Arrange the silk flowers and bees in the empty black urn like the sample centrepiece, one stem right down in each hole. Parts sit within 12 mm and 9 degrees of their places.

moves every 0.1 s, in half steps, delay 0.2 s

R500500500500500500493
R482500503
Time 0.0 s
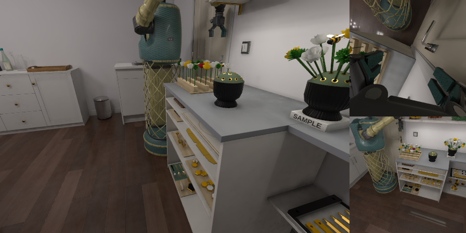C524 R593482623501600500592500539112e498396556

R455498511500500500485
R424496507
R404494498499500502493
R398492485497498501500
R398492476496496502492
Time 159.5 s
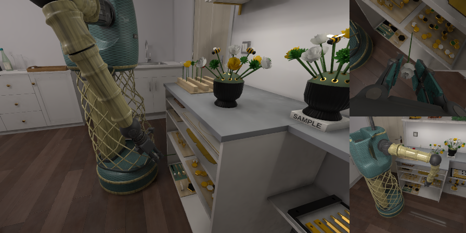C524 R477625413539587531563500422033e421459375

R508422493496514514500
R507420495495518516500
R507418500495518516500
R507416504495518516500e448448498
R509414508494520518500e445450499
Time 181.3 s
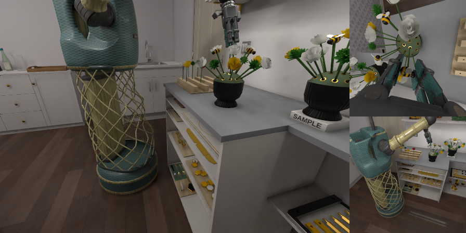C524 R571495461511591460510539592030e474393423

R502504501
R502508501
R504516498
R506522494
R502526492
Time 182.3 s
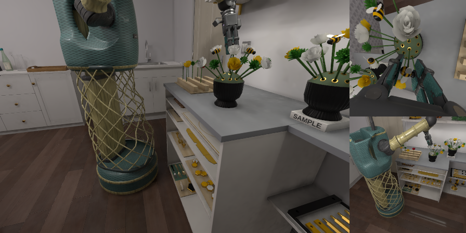C524 R571505458511591459510540591030e477398423

R499508502
R501504505
R501502505
hold
hold
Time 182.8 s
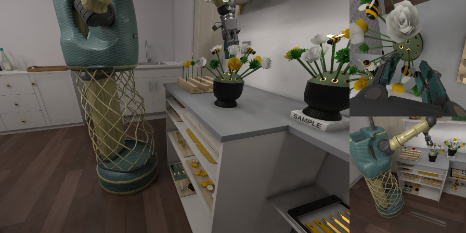C524 R571508458510590458510541591053e478399423

hold
hold
R499478513
R498456524
R492450534503502499500
R482460538504504498500
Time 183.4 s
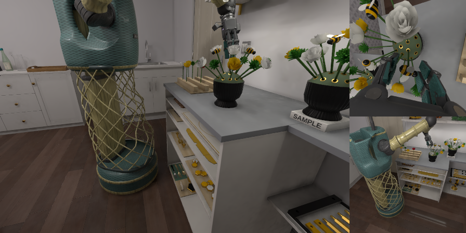C524 R571505460511590458510541591053e477396425

R468478551506510497500
R455498566511516497500
R448512578515520497500
R444520585518522497510
R443524587517524498500
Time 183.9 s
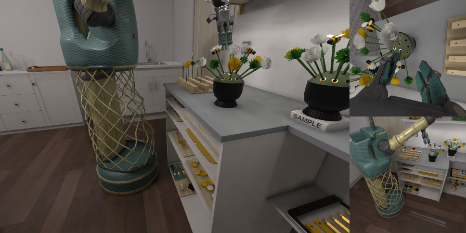C524 R563499474510593464519534592053e475392426

R440526588517524498500
R441524586517524498500
R441524586519524499500
R440524588519524499500
R441526586516524500500
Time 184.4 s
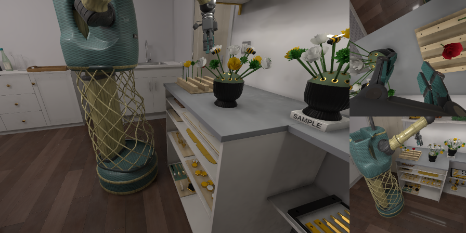C524 R547505498506597477540519590063e478392429

R441526586517524503500
R441526586517524503500
R444524585518524501500
R444522581517522503500
R454518568514520504500
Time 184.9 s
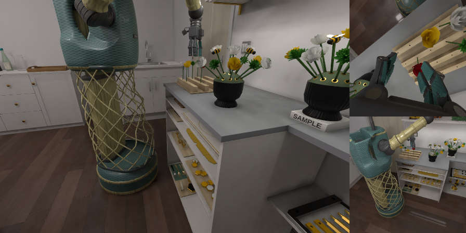C524 R531512521502600491560506580063e484394435

R468514548510514503500
R483508525
R495502509502502501500
hold
R500500500
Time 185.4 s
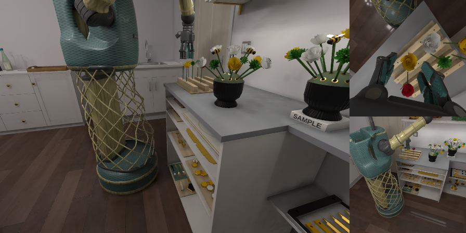C524 R522516534500600499569501572063e487395439

R500504500
R502520501
R504538500e516514512
R504552500
R503554502
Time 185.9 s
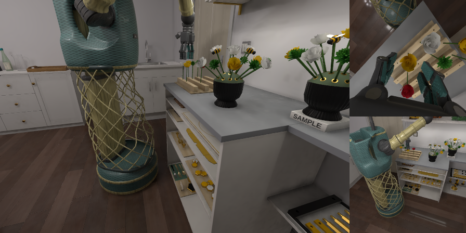C524 R523519534500600500570501572062e489397440

R500546500501500498500
R500536500501500498470
R500522500
R499510502
hold
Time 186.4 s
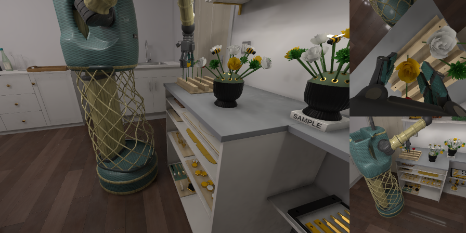C524 R523531534500600500569500572056e493402442

hold
hold
hold
R500480500
R500454500
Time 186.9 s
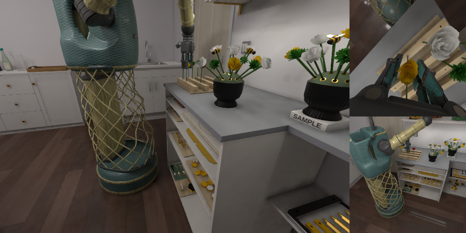C524 R523531534500600500569500572035e494402442

R501438498
R503436490500500500497
R515446470
R529458445500498500500
R541466425500496500496
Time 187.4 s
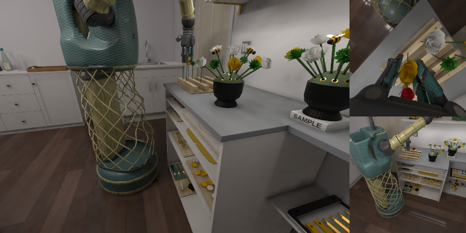C524 R524519533500600500569500572033e488396439

R546468413500496500490
R548468410501496498510
R548468410
R545472410498496499497
R548472410498496499490
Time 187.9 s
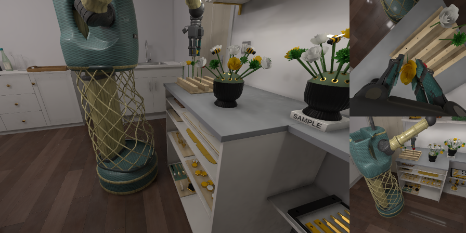C524 R536508510501600501567499574041e473398419

R550470409
R549470408500496500500
R548470410
R548470410498496499500
R548470410498496499500
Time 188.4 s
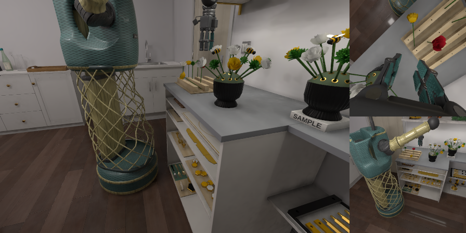C524 R548501485501600501564499577041e464401408

R543472414498496499500
R526482448
R508494486
hold
hold
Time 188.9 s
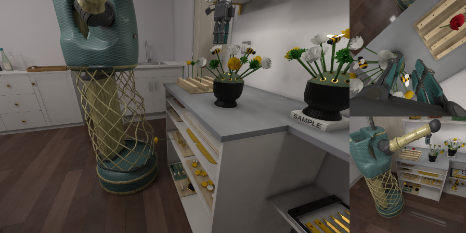C524 R558494465501600501562499578032e459404404

R499500502500500500500
hold
B498500500
B491500500
B480500501
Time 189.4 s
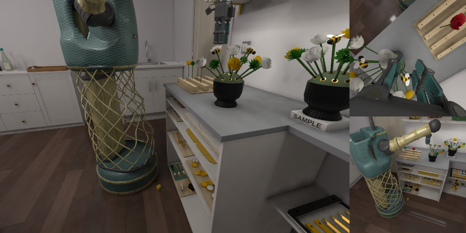C524 R558494465501600501562499578032e459404404

R494494503 B469500501
B459500501
B450500501
B443500501
B438500501
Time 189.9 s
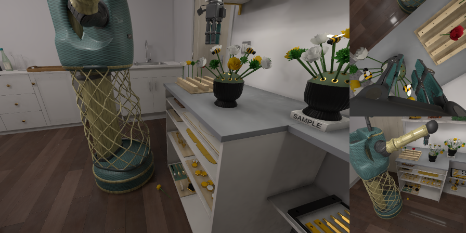C524 R543494469501600501562499578032e441404408

B435500501
B436500501
B438500501
B443500501
B449500501
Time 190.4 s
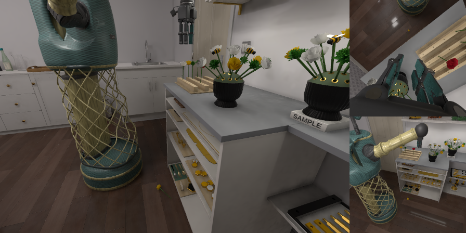C524 R513494477501600501562499578032e415404415

B456500500
B467500500
B478500500
B490500500
hold
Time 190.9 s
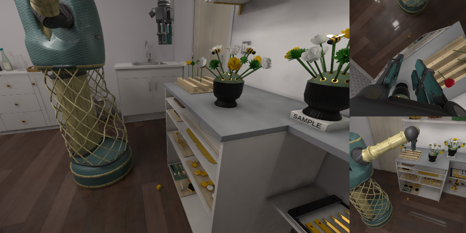C524 R486493484501600501562499579032e388404422

hold
hold
hold
hold
hold
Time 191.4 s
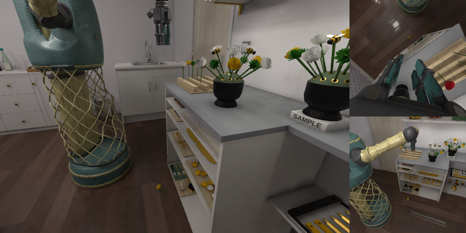C524 R486494484501600501562499579032e387404422

hold
hold
hold
R497522505498510496530
R493548508496524495500
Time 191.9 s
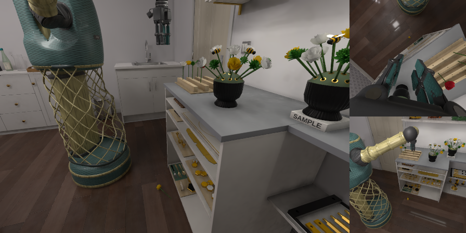C524 R486494484501600501562499579032e387404422

R490574510493536492500
R488594514493546489500
R486602517494552487500
R484604516495552485500
R485606514494552483500
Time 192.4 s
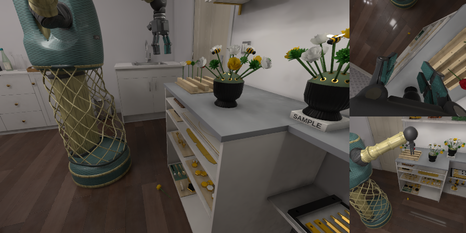C524 R484510486506600496580497560062e391405424

R485606514495552481500
R486606517497552482500e547538523
R484606516499554481500
R485606514500552479500
R485606514500552477500
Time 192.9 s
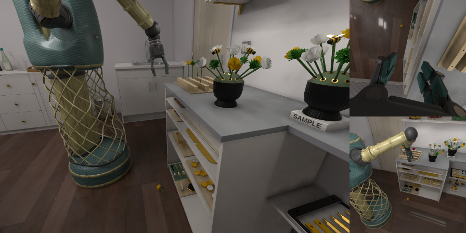C524 R480542490518597484598483510062e405414431

R484606516502550476500e541588510
R486604517503550474500e535602504
R485608514503550474500e533610507
R488608514506548473500e525616505
R487606515507548472500e515624502
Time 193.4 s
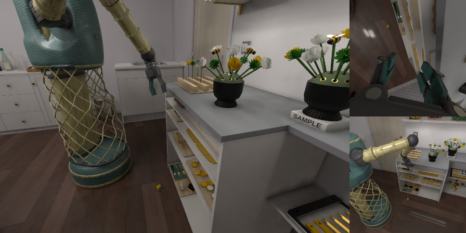C524 R475571494529592475586463464062e416437435

R485604514507548472500
R485606514508548470500
R488606514509546468500
R487606515509544468500
R485606514510544467500
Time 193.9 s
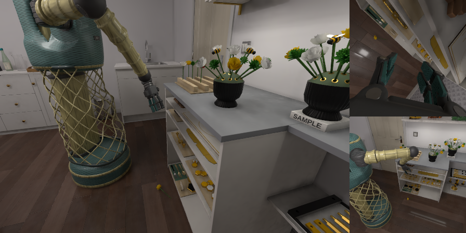C524 R472598498538586466554450432062e419464437

R487606515513544466500
R487606515513542466500
R486606513514542464500
R486606513515542462500e457626538
R486606513515538462500
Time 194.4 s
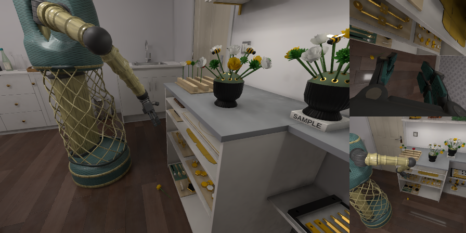C524 R468630503548577457500451413062e414506446

R485608514515538462500
R485608514518536462500
R486606513519536460500
R486602513518534462500
R486594513518530464500
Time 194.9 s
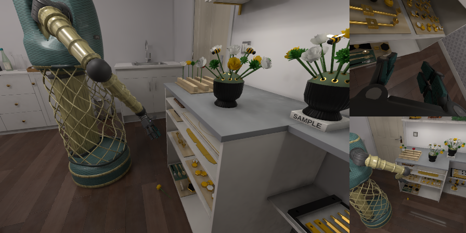C524 R464657506555567450458470414062e405531457

R489574507514522471500
R492550502509516480500
R497526501504508489500
R498508499502502497500
R501500498
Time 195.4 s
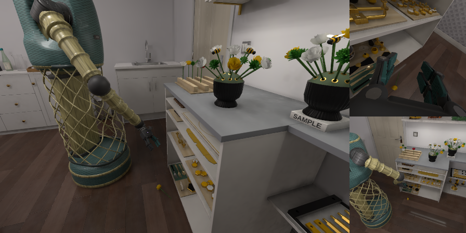C524 R461680510561557445433499426062e393553475

hold
hold
R500502500
R500510500e498512499
R500518500e499520497
R498524499e501526498
